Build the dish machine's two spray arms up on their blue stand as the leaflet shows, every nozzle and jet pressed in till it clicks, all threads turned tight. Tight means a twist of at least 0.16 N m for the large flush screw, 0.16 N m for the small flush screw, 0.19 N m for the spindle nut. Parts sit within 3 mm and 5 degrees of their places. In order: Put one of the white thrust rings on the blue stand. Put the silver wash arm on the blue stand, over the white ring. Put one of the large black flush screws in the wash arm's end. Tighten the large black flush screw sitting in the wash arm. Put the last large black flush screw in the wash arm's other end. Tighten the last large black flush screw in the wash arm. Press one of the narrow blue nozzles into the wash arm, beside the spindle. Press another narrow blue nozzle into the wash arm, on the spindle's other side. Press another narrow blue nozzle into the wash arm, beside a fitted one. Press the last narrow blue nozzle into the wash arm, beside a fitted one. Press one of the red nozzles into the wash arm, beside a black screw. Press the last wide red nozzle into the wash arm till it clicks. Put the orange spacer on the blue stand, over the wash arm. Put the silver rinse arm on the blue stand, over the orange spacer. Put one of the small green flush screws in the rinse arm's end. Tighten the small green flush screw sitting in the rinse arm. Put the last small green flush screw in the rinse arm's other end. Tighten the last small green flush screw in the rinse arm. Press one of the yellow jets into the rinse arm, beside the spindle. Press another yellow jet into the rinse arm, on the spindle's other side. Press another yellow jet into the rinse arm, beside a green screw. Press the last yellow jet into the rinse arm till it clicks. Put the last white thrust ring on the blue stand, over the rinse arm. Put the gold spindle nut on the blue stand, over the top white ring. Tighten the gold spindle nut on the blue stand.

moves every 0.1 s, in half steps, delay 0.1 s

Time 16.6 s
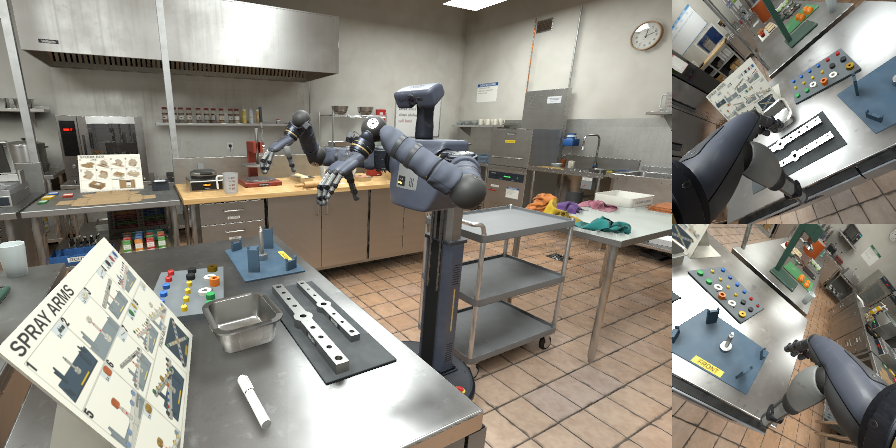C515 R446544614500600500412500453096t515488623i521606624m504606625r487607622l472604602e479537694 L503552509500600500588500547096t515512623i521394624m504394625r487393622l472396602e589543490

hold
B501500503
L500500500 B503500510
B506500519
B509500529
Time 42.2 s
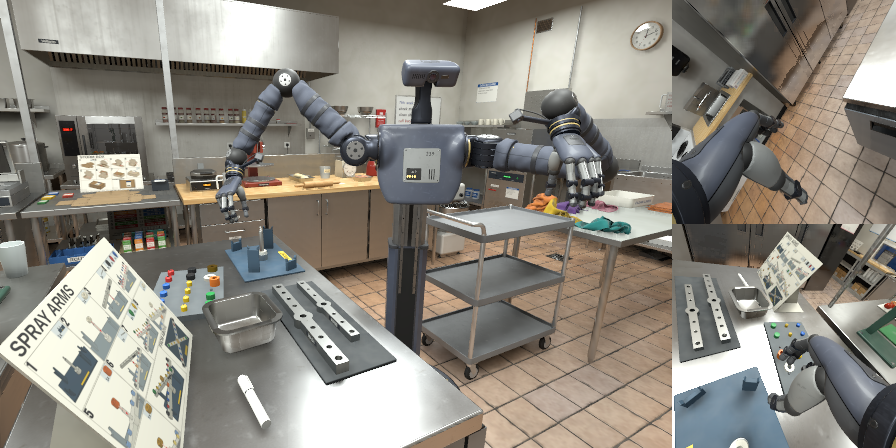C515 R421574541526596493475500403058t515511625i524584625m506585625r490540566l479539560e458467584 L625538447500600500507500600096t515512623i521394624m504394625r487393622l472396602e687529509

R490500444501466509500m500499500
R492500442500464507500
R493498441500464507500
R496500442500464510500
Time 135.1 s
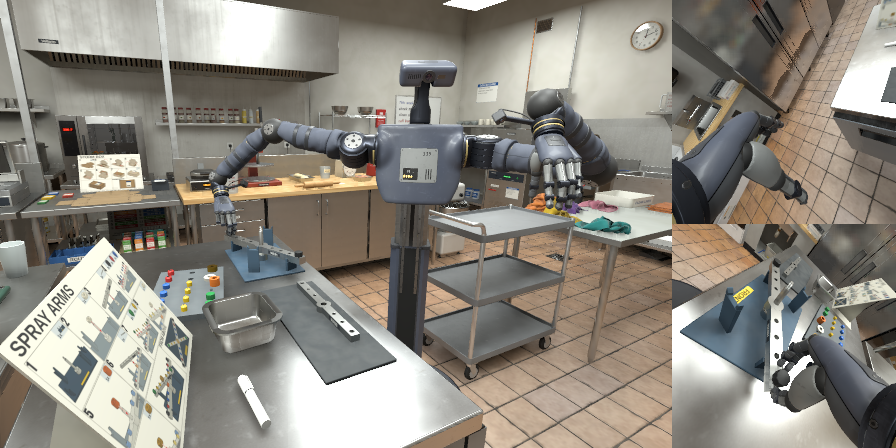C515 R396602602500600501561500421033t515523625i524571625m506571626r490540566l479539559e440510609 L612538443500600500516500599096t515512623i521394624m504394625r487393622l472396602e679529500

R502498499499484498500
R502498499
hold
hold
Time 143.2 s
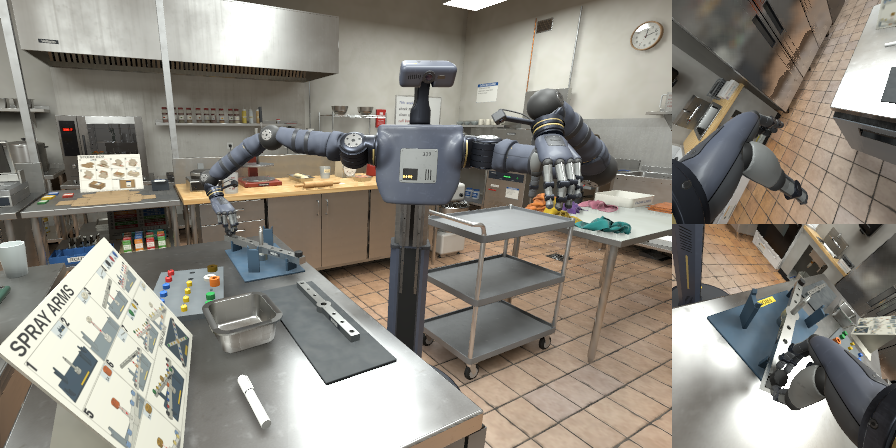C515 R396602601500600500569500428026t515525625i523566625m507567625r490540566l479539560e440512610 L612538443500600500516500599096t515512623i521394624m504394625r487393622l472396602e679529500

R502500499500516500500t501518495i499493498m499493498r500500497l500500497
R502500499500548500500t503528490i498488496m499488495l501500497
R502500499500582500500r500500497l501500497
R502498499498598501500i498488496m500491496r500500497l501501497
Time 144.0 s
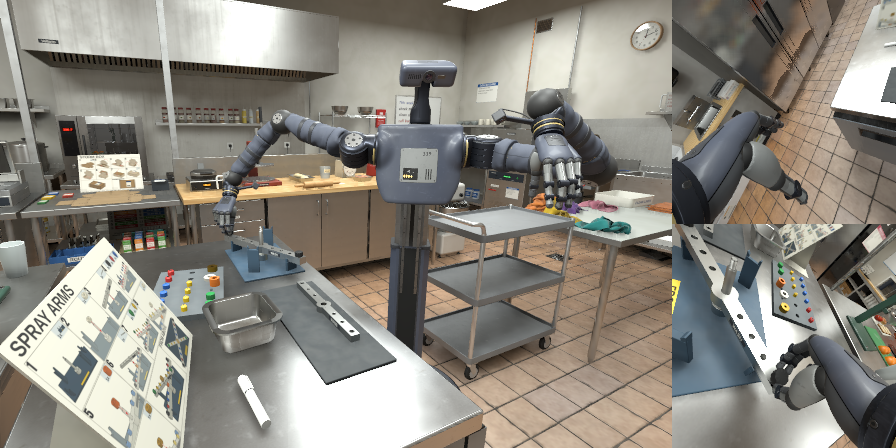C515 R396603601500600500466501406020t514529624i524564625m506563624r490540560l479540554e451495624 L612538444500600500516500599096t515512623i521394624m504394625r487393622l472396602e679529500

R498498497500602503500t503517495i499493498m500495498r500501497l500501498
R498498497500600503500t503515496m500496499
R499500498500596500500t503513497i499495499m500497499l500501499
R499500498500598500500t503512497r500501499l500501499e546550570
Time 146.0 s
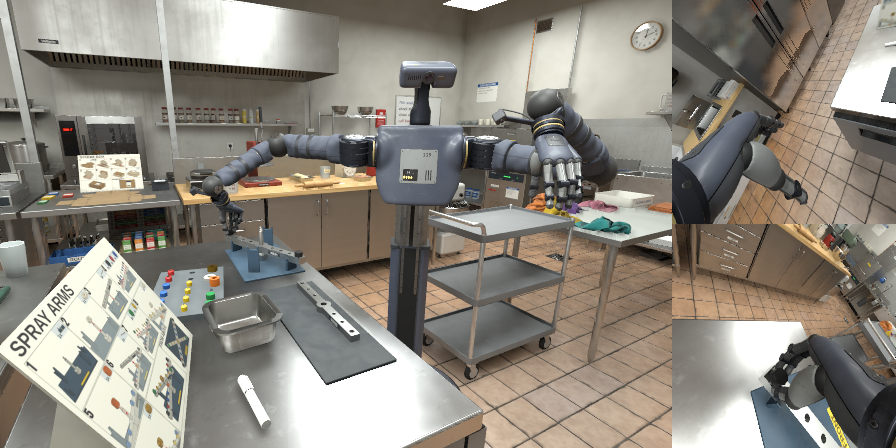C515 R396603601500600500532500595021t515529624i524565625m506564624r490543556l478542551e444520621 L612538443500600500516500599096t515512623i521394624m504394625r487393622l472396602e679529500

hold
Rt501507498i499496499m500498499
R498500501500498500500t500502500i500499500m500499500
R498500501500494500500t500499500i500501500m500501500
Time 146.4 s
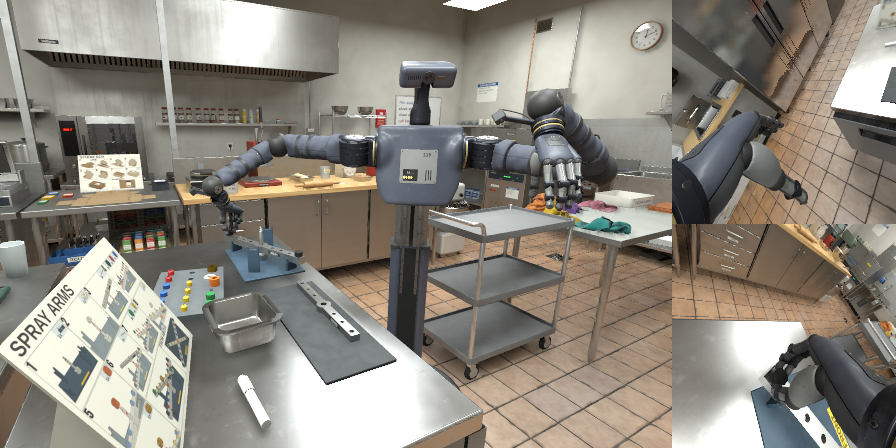C515 R396603601500600500531500595022t515528624i524565625m506564625r490543556l478542551e444520621 L612538443500600500516500599096t515512623i521394624m504394625r487393622l472396602e679529500

R500498500500484500500t500498500i500503500m500503500
R500500500500452500500t501497500i500504500m500504500e516492526
R498500501500418500500t500496500i500504500m500504500
R501500502500402500500
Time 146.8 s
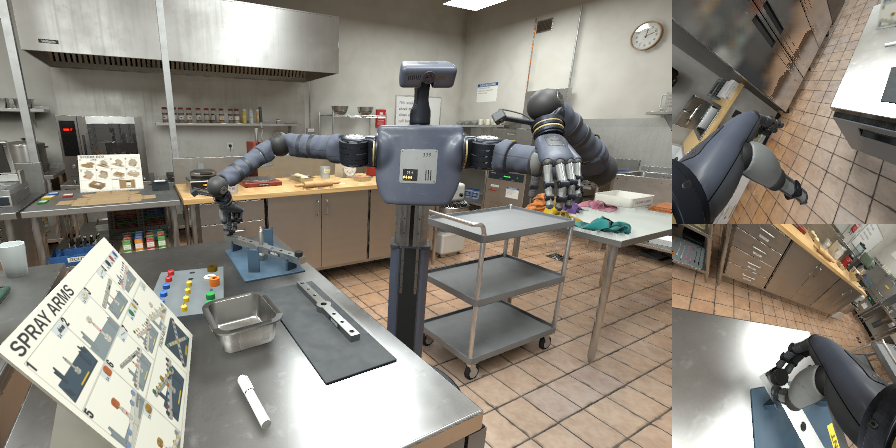C515 R395603601500600500487500599030t515524624i524569625m506568625r490543556l478542551e447518626 L612538443500600500516500599096t515512623i521394624m504394625r487393622l472396602e679529500

R501498502500400500500m500502500r500499502l500498504e538474551
R500498500500400500500m500502500r500498506l500499503
R499500498498400501500r500500505l501498506
R500500500498400501500r500499503
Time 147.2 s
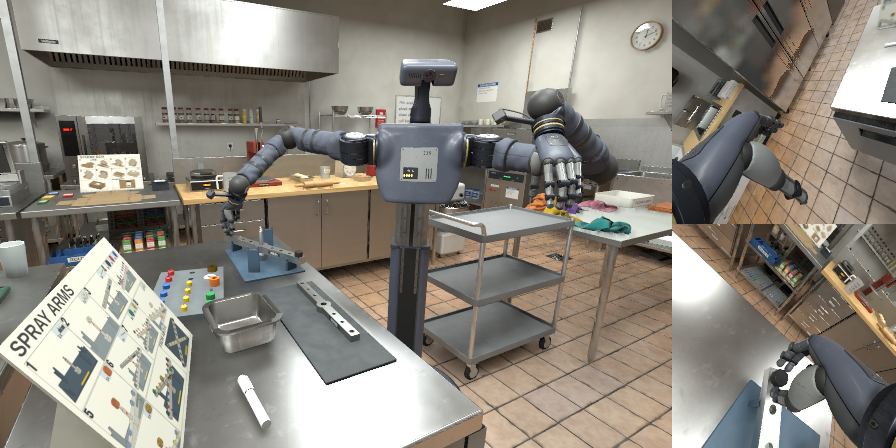C515 R395603601500600500428500569032t515523624i524570625m506570625r490541561l478540554e456511637 L612538443500600500516500599096t515512623i521394624m504394625r487393622l472396602e679529500

R502500499500400500500r500500502l500500503
R500500500500400500500r500500502l500500502
R500500500497402500500r500500502l500500502
R500500503497404500500r500500502l501499502
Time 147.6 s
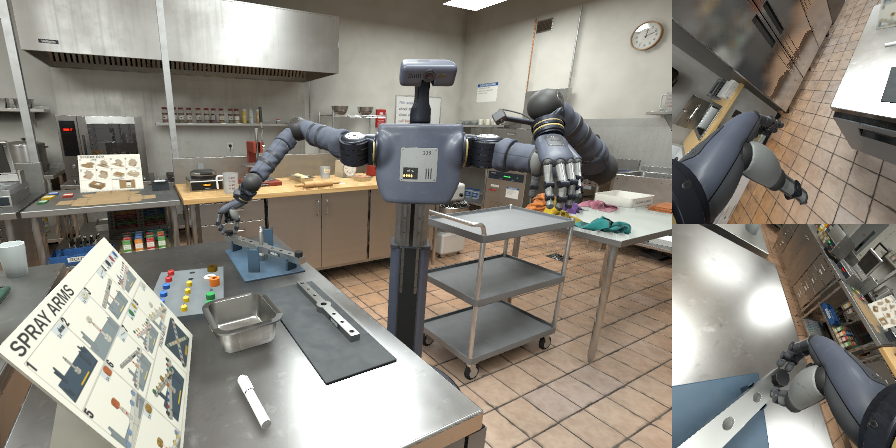C515 R396603601501600501400501501032t515523624i524570625m506571625r490541563l478540558e464502643 L612538443500600500516500599096t515512623i521394624m504394625r487393622l472396602e679529500

R498498501498404501500r500500502
R496498501498404501500r500500502
R496500498497406500500
R500502500499404498500r500499501
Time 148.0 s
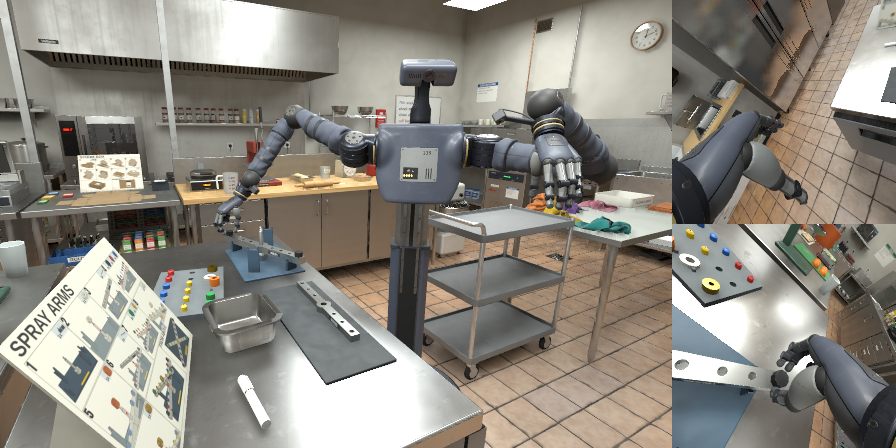C515 R396603601500600501425500434033t515523624i524570625m506571625r490541565l479539559e458491631 L612538443500600500516500599096t515512623i521394624m504394625r487393622l472396602e679529500

R500500500499402498500
R500500503499402498500
R500500503499402498500e461552469
R500500500499400498500
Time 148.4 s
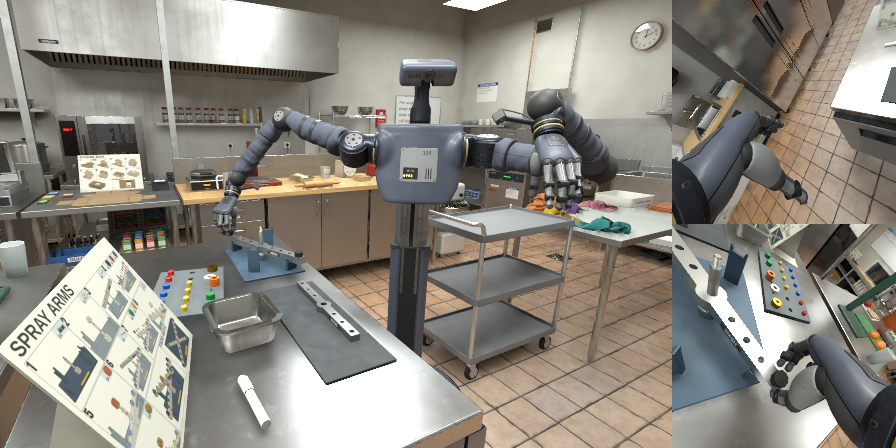C515 R396603601500600501491501400033t515523624i524570625m506571625r490540566l479539559e449498622 L612538443500600500516500599096t515512623i521394624m504394625r487393622l472396602e679529500

R500500497499400498500
R500500497499400498500
R500500497500404500500
R499500498500436500500
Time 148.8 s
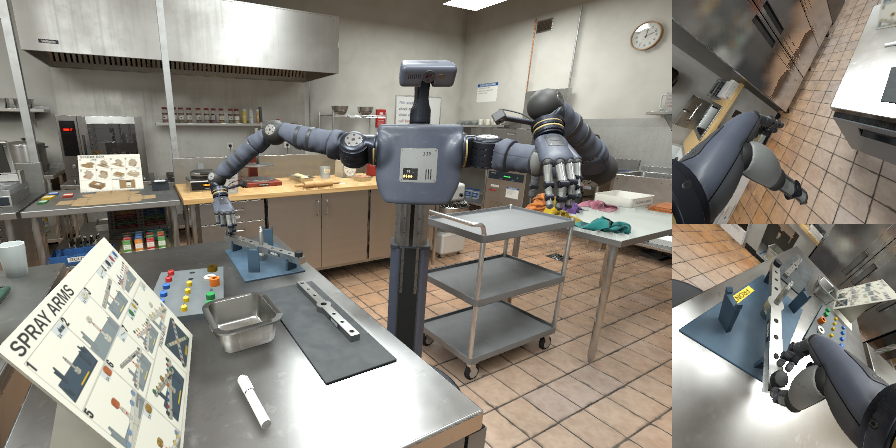C515 R396603601499600500566500425033t515523624i524570625m506571625r490540566l479539559e441510612 L612538443500600500516500599096t515512623i521394624m504394625r487393622l472396602e679529500

R500500500500476497500
hold
R502500499500500500500
hold
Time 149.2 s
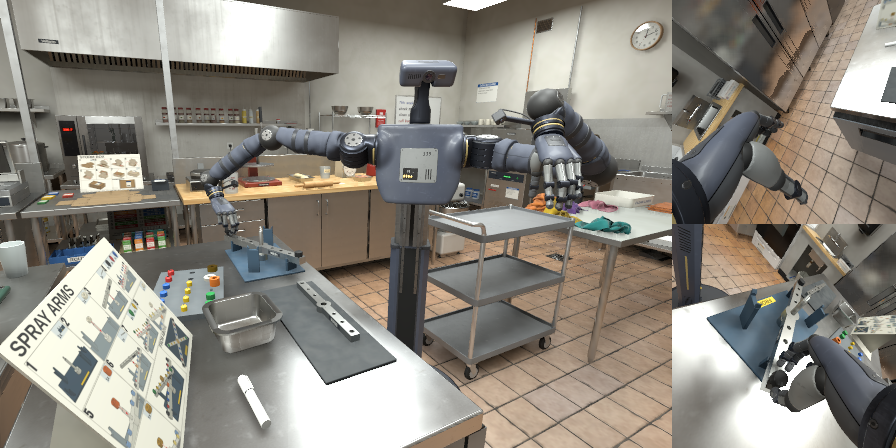C515 R396603601500600500570500429033t515523624i524570625m506571625r490540566l479539559e440513609 L612538443500600500516500599096t515512623i521394624m504394625r487393622l472396602e679529500

Rt500503500i500498500m500499501
R499500498500502500500t500505500i500495500m500496501
Rt500505500
R500500500500504500500t499500500i499495500m500495500
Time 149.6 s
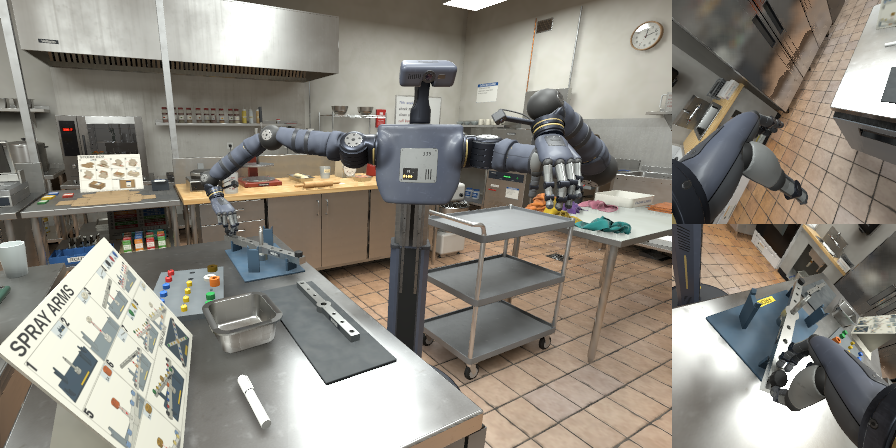C515 R396603601500600500570500428027t515525625i524566625m506568626r490540566l479539559e440513610 L612538443500600500516500599096t515512623i521394624m504394625r487393622l472396602e679529500

R500500500500506500500t500506499i499499500m500498499
R502500499500506500500t501515496i499495498m500495497r500500497l500501498
R502500499500510500500t502522493i499493497m500493496l501500497
R500500497500540500500t502520494i499492497r500500497
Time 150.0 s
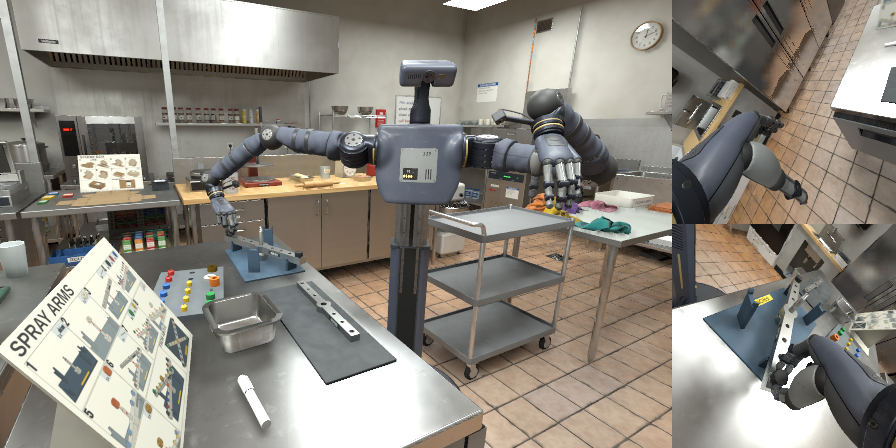C515 R396603601500600501565500424021t515528624i524564625m506564624r490540564l479540558e441512610 L612538443500600500516500599096t515512623i521394624m504394625r487393622l472396602e679529500

R500500497500576500500t502520494i499491498m500494498r500500497l501500498
R500498497498596501500t503521493i498490497m500493498r500500497l500500498
R500498497500600503500t503520493i498491497m500494498l500500498
R500498497501602502500t503519494r500500497l500500498
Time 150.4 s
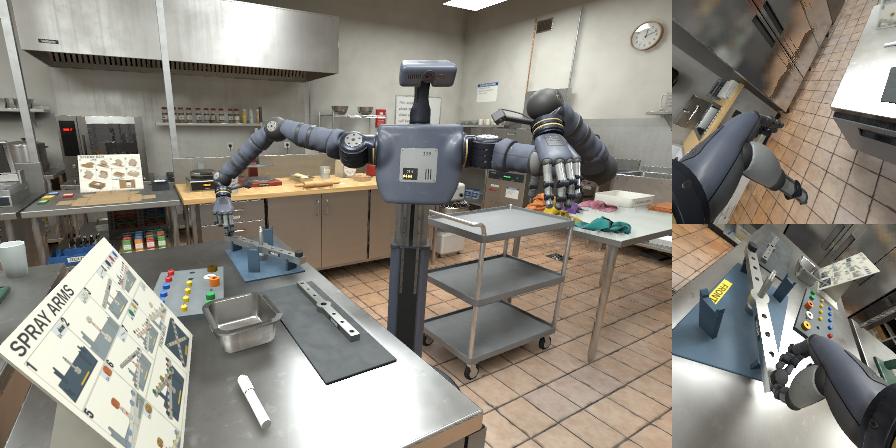C515 R396603601500600501506501400020t514529624i523564625m506563624r490540561l479539555e447501620 L612538444500600500516500599096t515512623i521394624m504394625r487393622l472396602e679529500

R499498496500602500500t503518494i499493497m500495498l500501498
R498498497498600501500t503517495i499493498m500496498r500501497l500501498e547458543
R498498497498600501500t503517495l500501498
R498498497500598503500i499494499m500497499l500501498
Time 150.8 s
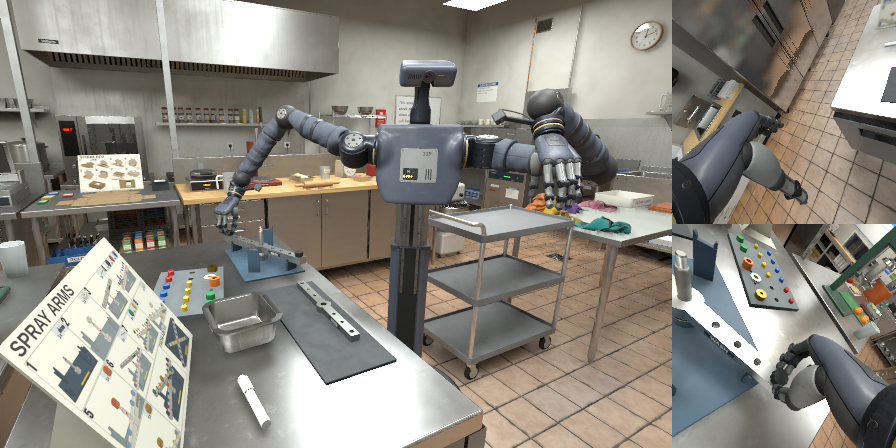C515 R396603601500600500429500430020t514528624i524564624m506563624r490541558l479540552e456492629 L612538443500600500516500599096t515512623i521394624m504394625r487393622l472396602e679529500

R498500497501596502500t503516495r500501499
R498500497500598500500l500501499e545546568
R498500497500598500500t503515496
R496500498500600500500t504514496r499501499
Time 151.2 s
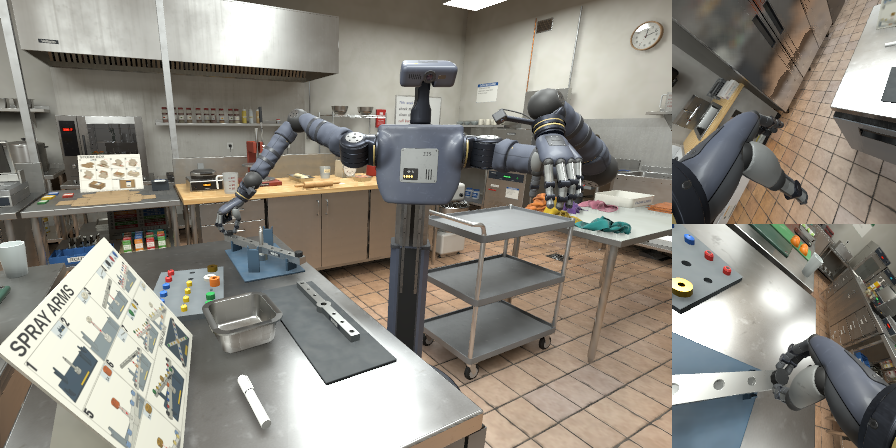C515 R396603601500600500401500486020t514529624i524564625m506564624r490541557l478542551e464500642 L612538443500600500516500599096t515512623i521394624m504394625r487393622l472396602e679529500

R497500500500600500500
R496500498501600502500
R496500498501600502500
R497500500503600500500
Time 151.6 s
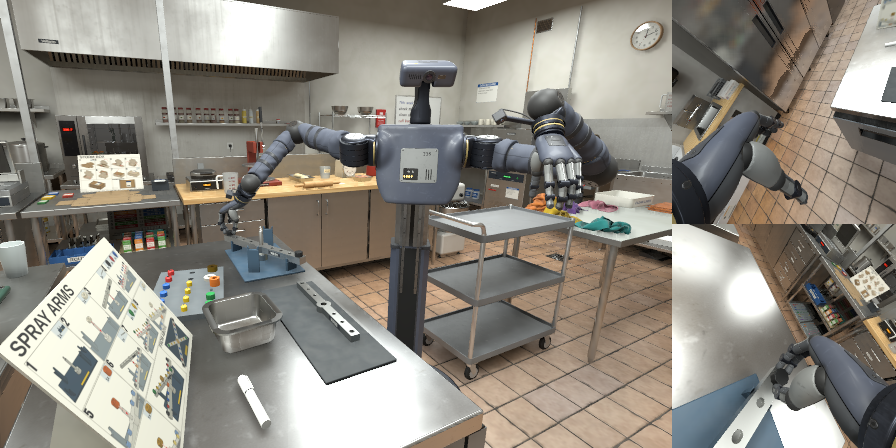C515 R396603601500600499418500558020t514529624i524564625m506564624r490542556l478542551e458510639 L612538443500600500516500599096t515512623i521394624m504394625r487393622l472396602e679529500

R497500500502600499500
R497500500500600500500
R497500500500602500500
R497498500502602499500
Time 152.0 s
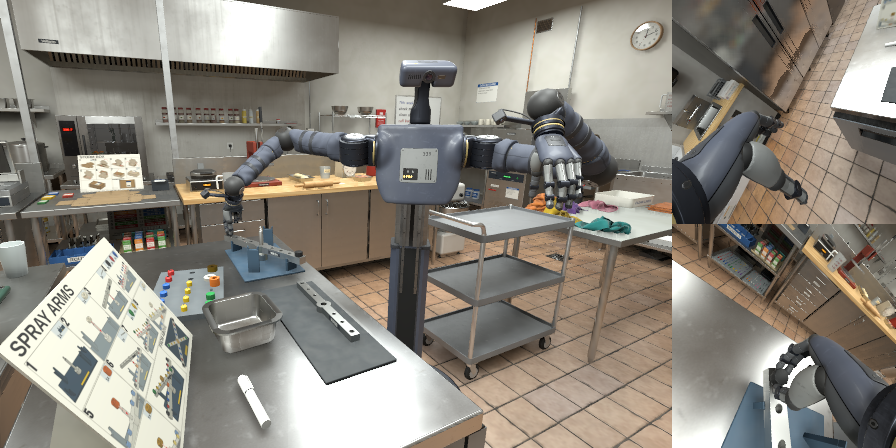C515 R396603601500600499480501598020t514529624i524564625m506564624r490542556l478542551e449516628 L612538443500600500516500599096t515512623i521394624m504394625r487393622l472396602e679529500

R499498498502598499500e466534451
R499500498502570499500
R500500500500530500500
hold
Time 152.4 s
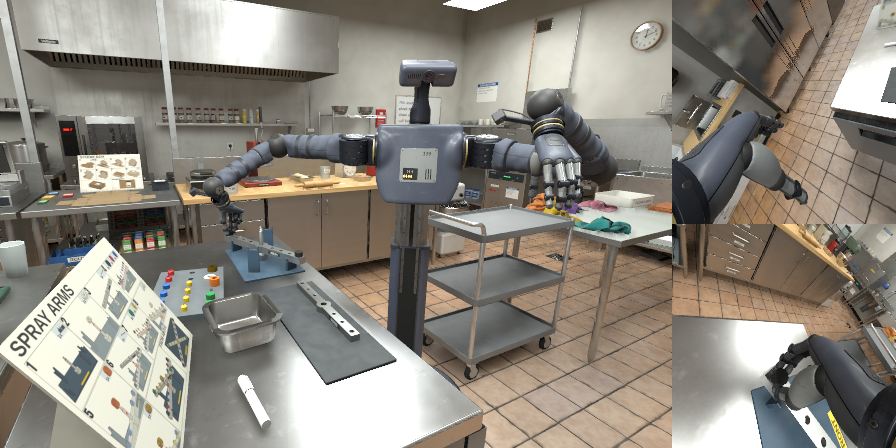C515 R396603601500600500530500595020t515529624i524565625m506564624r490542556l478542551e444521621 L612538443500600500516500599096t515512623i521394624m504394625r487393622l472396602e679529500

hold
Rt504514496i499492497r500501499
hold
Rt503509498i499495499m500497499r500501500
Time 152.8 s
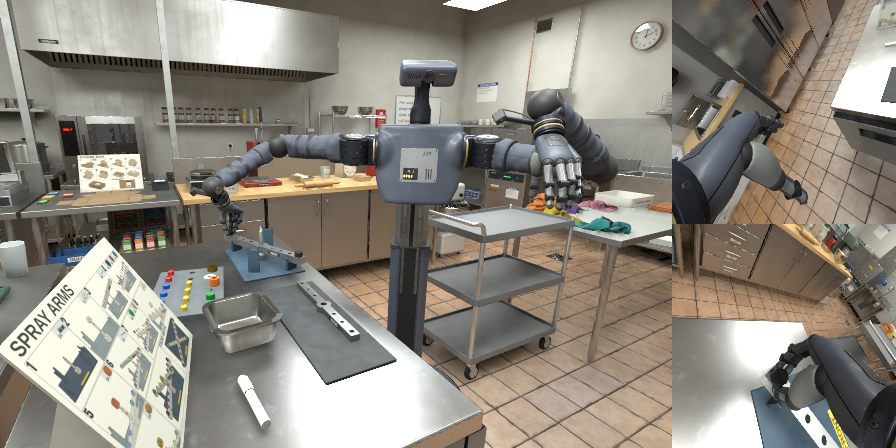C515 R396603601500600500530500595020t515529624i524565625m506564624r490543556l478542551e444521621 L612538443500600500516500599096t515512623i521394624m504394625r487393622l472396602e679529500

Rt500502500i499499500m500499500r500499500
R498498501500498500500t500499500i500501500m500501500
R498500501500494500500t500498500i500502500m500503500
R500500500500478500500t500497500i500504500m500504500
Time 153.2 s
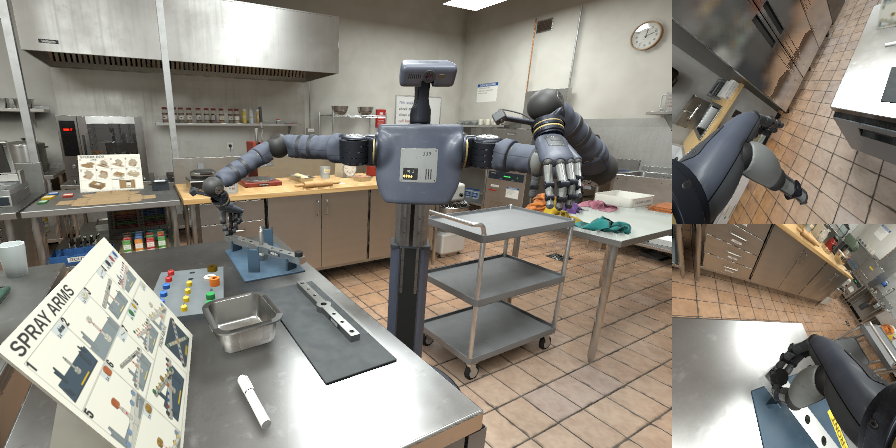C515 R396603601500600500528500596024t515527624i524566625m506566624r490542556l478542551e444520621 L612538443500600500516500599096t515512623i521394624m504394625r487393622l472396602e679529500

R498500501500444500500
R500500500500412500500
R501498502500400500500t500498500i500501500m500501500r500498503l500499504
R500498500500398500500i500501500m500502500r500499506l500499503e542470553
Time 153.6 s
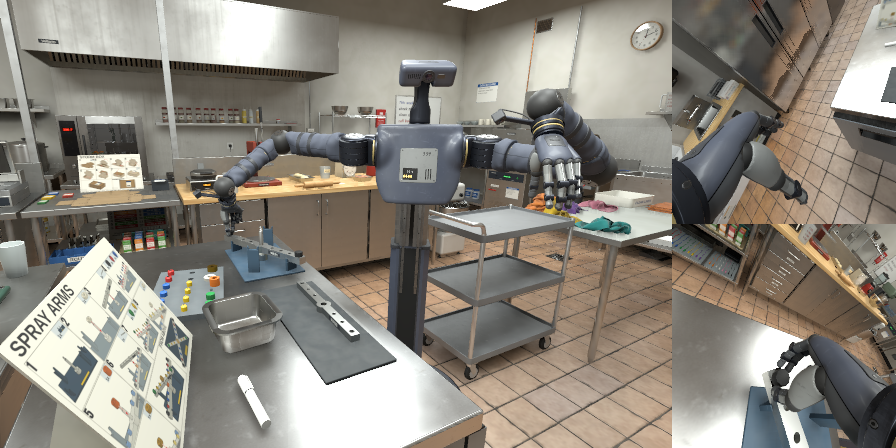C515 R395603601500600500471500596029t514525624i524570625m506569624r490541556l478541551e449515629 L612538443500600500516500599096t515512623i521394624m504394625r487393622l472396602e679529500

R500498500500398500500m500502501r500499505l501498506
R499500498498398501500t500499500l501499503
R500500500498398501500r500501504l500500503e553468548
R502500499500398500500l500500502
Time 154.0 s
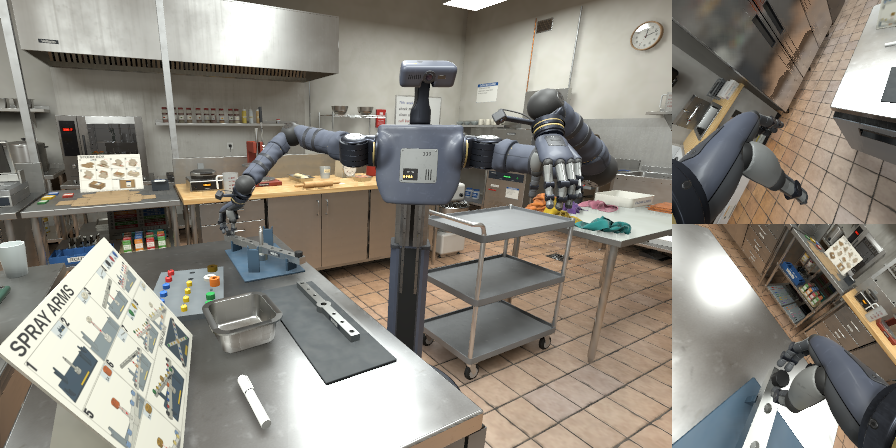C515 R395603601500600501408500539032t514524624i524570625m506571625r490541563l478540557e459508640 L612538443500600500516500599096t515512623i521394624m504394625r487393622l472396602e679529500

R502500499499398498500
R500500500497400500500r500500502
R500500503498402501500l501500501
R498500501498402501500r500499501
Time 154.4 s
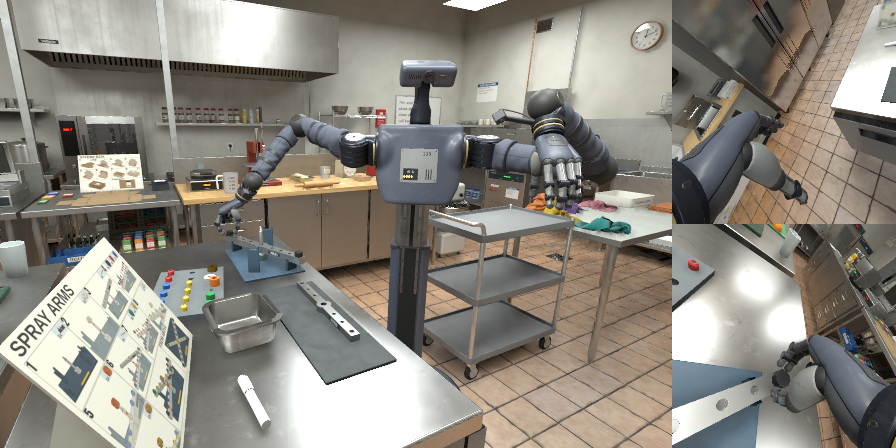C515 R396603600500600501404500473032t514523624i524570625m506571625r490541565l478540558e464498641 L612538443500600500516500599096t515512623i521394624m504394625r487393622l472396602e679529500

R497500500497402500500
R499500498497400500500l500499501e450484435
R501500502499398498500
R501500504499398498500
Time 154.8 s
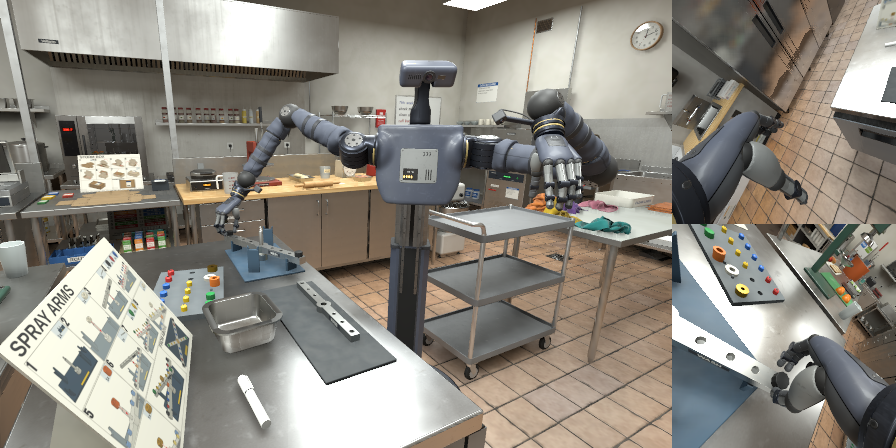C515 R396603600500600501458500409033t515523624i524570625m506571625r490540566l479539560e454493627 L612538443500600500516500599096t515512623i521394624m504394625r487393622l472396602e679529500

R501500504499400498500
R500500503500400500500
R498502501500398500500
R499502498500398497500
